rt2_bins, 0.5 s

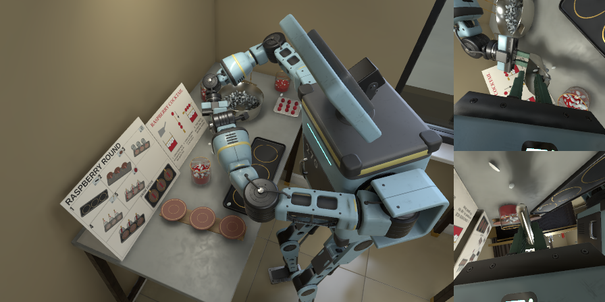R 344 -403 978, 7 84 -54, -100 9 0, 15. L 349 -332 1076, -7 -70 -71, 6 70 -71, 22. Base. Camera 542 608 1970, -16 -66 -74, -98 22 1

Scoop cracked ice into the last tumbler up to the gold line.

0 128 128 128 128 128 128 255 128 129 130 128 128 128 201 128 128 128
